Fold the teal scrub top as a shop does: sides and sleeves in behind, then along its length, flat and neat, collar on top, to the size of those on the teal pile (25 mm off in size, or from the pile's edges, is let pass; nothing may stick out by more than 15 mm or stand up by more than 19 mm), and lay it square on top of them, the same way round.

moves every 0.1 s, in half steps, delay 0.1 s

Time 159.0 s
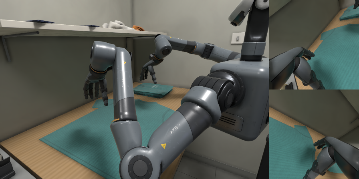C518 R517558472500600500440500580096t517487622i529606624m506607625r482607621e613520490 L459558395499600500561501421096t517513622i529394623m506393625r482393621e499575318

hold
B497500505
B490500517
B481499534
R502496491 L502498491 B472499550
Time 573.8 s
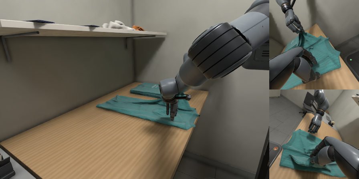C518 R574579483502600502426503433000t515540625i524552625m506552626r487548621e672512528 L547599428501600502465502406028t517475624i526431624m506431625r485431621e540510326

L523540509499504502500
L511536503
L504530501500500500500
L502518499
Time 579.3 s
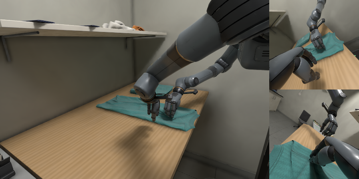C518 R547604441480595477436470429000t515540625i524552625m506552626r487547621e649546507 L519586408502599510472510404027t517475624i525432624m506431625r485431621e544491317

hold
hold
R498504501t507540478i498476488m500487493r500501500
R496508501t504522489i499492496m500498496r499509501
R495506497t502496498i501509500m500511499r499514501
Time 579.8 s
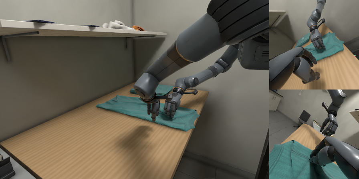C518 R547605441479595477436469429000t515540625i524552625m506552626r487548621e649546507 L519586408502599510472510404027t517475624i525432624m506431625r485431621e544491317

R495502495t501485499i502516500m500515499r499516500
R494500493t502482500i502519500m500515500
R494498491i501512499m500509500r499509499
R493496489t500495500i500503499m500503500
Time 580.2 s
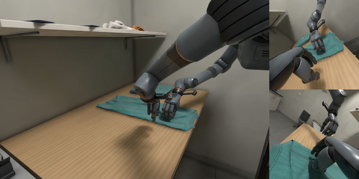C518 R546606440479595477436469429025t517527623i525569625m506568624r486565621e648546506 L519586408502599510472510404027t517475624i525432624m506431625r485431621e544491317

R493496489r500503500
R491496490i500498500m500499500
R491496488t500501500
R493492487
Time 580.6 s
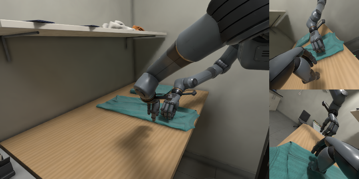C518 R544605437479595477436469429028t517524623i526569624m506569624r485569621e646547504 L519586408502599510472510404027t517475624i525432624m506431625r485431621e544491317

R493490489
R494482491502500499500
R495474495504500499500 L501500502
R498464509503504497500 L500498515502494499500
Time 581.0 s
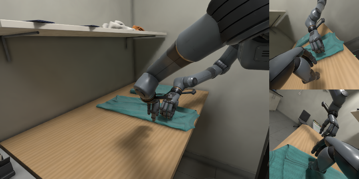C518 R543602435480595478436470429027t517525623i525568624m506569624r485569621e645548503 L519587408502599510472510404027t517475624i525432624m506431625r485431621e544491317

R503458526505508495500 L499494527502486499500
R506458538505510495500 L501492535502482499500
R505460544505512495500 L500492539502482499500e487494514
R504464548505514495500 L499492544502480499500e486496516
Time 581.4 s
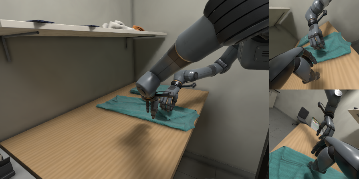C518 R543593441482597483431475432027t517525623i525568624m506569624r485569621e647547505 L519585413502599511482512402027t517475624i525432624m506431625r485431621e543492318

R503468553503516495500 L497490544502478499500
R503470557503518497500 L501490543502478499500
R503472559503520497500 L501490545504478501500
R500474564503522497500 L502490549504478501500
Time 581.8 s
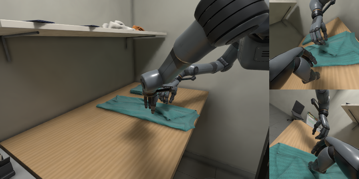C518 R544586453483598487422479441027t517525623i525568624m506569624r485569621e652544508 L518583423501599513498513401027t517475624i525432624m506431625r485431621e540492321

R498476565501524496500 L500492548502478501500
R499480566501526496500 L499492546502478501500
R499484566501526498500 L499492544504478501500
R497488567503526497500 L498492542504478501500
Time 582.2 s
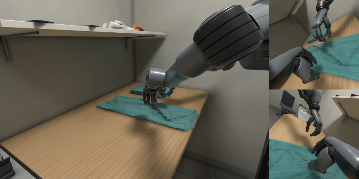C518 R544581468483598491412481456027t517525623i525568624m506569624r485569621e657542511 L518581434498599515514515402027t517475624i525432624m506431625r485431621e541502322

R496490565501526498500 L498492540502480501500
R495494561502526499500 L499492535502482501500
R496498555502524499500 L498492532502484501500
R498498533500516500500 L499496519
